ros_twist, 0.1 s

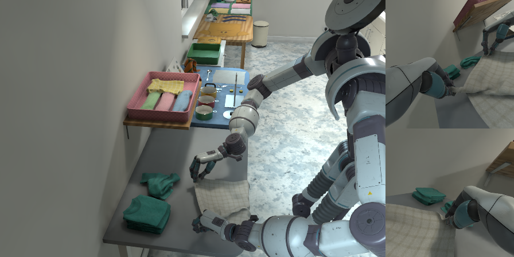R 626 121 814, 35 39 -85, 87 19 45, 0, tips 20 53 153, 29 66 155, 6 62 155. L 565 394 799, 42 -30 -86, -82 27 -50, 0, tips 17 -57 152, 32 -63 155, 3 -65 156. Base. Camera 456 1285 1892, 13 -82 -56, -99 -15 -1

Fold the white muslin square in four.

right_twist: {linear: {x: 0.000, y: 0.000, z: 0.000}, angular: {x: 0.00, y: 0.00, z: 0.00}}
right_gripper: {position: 0.000}
right_thumb: {thumb_x: 0.000, thumb_y: 0.000, thumb_z: 0.000}
right_index: {index_x: 0.000, index_y: 0.000, index_z: 0.000}
right_middle: {middle_x: 0.000, middle_y: 0.000, middle_z: 0.000}
left_twist: {linear: {x: 0.000, y: 0.000, z: 0.000}, angular: {x: 0.00, y: 0.00, z: 0.00}}
left_gripper: {position: 0.000}
left_thumb: {thumb_x: 0.000, thumb_y: 0.000, thumb_z: 0.000}
left_index: {index_x: 0.000, index_y: 0.000, index_z: 0.000}
left_middle: {middle_x: 0.000, middle_y: 0.000, middle_z: 0.000}
cmd_vel: {linear: {x: 0.000, y: 0.000}, angular: {z: 0.00}}
